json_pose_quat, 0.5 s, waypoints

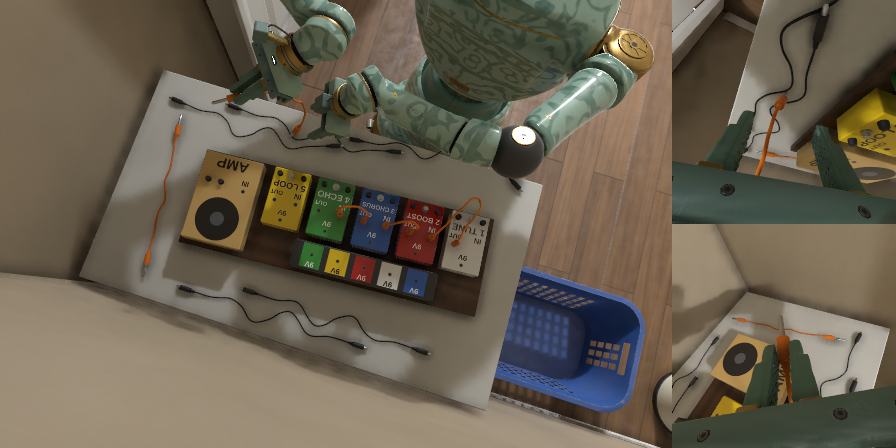R 586 -311 1094, 69 -50 -52, -59 -80 -1, 12. L 494 -212 911, 25 -45 -85, 87 49 0, 58. Base. Camera 810 63 1944, -14 -10 -98, -57 82 0
{"right": {"position": [0.586, -0.311, 1.094], "rotation": [0.148, 0.829, -0.275, 0.465], "gripper": 0.012}, "left": {"position": [0.494, -0.212, 0.911], "rotation": [0.232, 0.485, 0.832, -0.137], "gripper": 0.058}, "base": [0.000, 0.000, 0.000]}

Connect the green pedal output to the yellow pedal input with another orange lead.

{"right": {"position": [0.586, -0.311, 1.098], "gripper": 0.000}, "left": {"position": [0.502, -0.234, 0.870], "rotation": [0.358, 0.480, 0.789, -0.139]}}
